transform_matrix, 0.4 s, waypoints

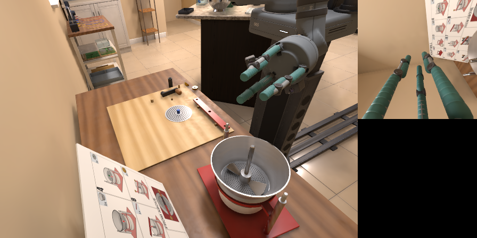R 542 365 343, 94 33 3, 19 -46 -86, 38. Camera 785 586 533, -30 -71 -63, -89 44 -7
matrix: 0.268 0.192 0.944 0.542 -0.823 -0.464 0.328 0.365 0.501 -0.865 0.034 0.343; gripper: 0.038

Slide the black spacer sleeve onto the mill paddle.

matrix: -0.021 -0.091 0.996 0.631 -0.868 -0.493 -0.063 0.251 0.496 -0.866 -0.069 0.352
